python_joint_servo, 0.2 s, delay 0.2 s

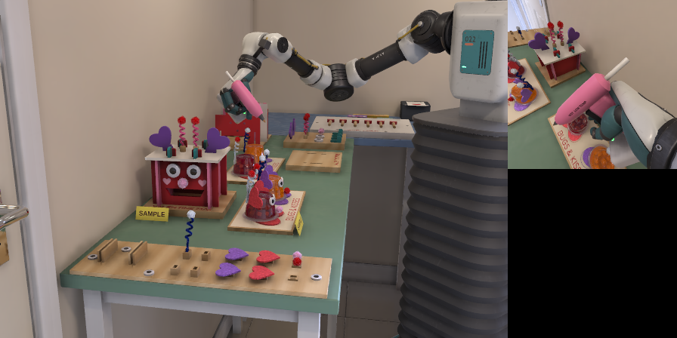R joints 23 56 101 64 -82 33, 502 -434 172, -3 38 -93, 96 -24 -12, 1, tips -6 19 122, 20 34 101, 5 35 102, -8 24 74, -18 26 87. Torso joints 360. Base. Camera 1346 811 434, -56 -79 -27, -81 58 0
arm.servo_j([0.399, 0.983, 1.768, 1.111, -1.425, 0.577])
arm.gripper.move(0.001)
arm.move_thumb(-0.006, 0.019, 0.122)
arm.move_index(0.020, 0.034, 0.101)
arm.move_middle(0.005, 0.035, 0.102)
arm.move_ring(-0.008, 0.024, 0.074)
arm.move_little(-0.018, 0.026, 0.087)
torso.move(0.360)
base.move(0.000, 0.000, 0.000)

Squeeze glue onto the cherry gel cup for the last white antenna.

arm.servo_j([0.016, 0.986, 2.073, 1.464, -0.759, 0.634])
arm.gripper.move(0.000)
arm.move_thumb(-0.007, 0.020, 0.123)
arm.move_ring(-0.008, 0.024, 0.068)
arm.move_little(-0.015, 0.025, 0.085)
